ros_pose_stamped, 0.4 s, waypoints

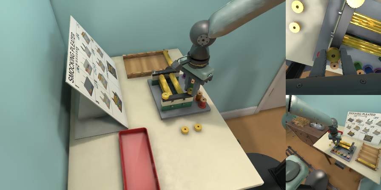R 476 -208 101, 0 0 -100, 40 -92 0, 25. Camera 761 275 612, -15 -69 -71, -98 22 -1
pose: {position: {x: 0.4762, y: -0.2077, z: 0.1015}, orientation: {x: -0.979, y: -0.205, z: -0.001, w: 0.000}}
gripper: {position: 0.0247}

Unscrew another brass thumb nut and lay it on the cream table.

pose: {position: {x: 0.4762, y: -0.2077, z: 0.1021}, orientation: {x: -0.773, y: -0.634, z: 0.000, w: 0.001}}
gripper: {position: 0.0000}
